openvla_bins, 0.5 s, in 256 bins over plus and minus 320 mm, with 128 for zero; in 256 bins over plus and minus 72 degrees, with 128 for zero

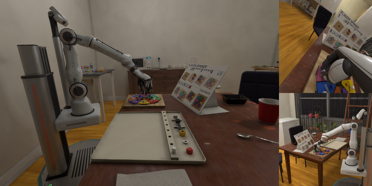R 44 -7 1100, 4 96 26, 99 0 -17, 3, tips 21 52 176, 33 76 177, 9 78 179, -14 61 80, -31 60 72. Base. Camera 336, -4 -96 -26

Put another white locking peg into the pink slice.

128 123 126 128 128 128 31 128 124 128 128 132 128 128 133 128 128 127 129 128 128 129 128 128 128
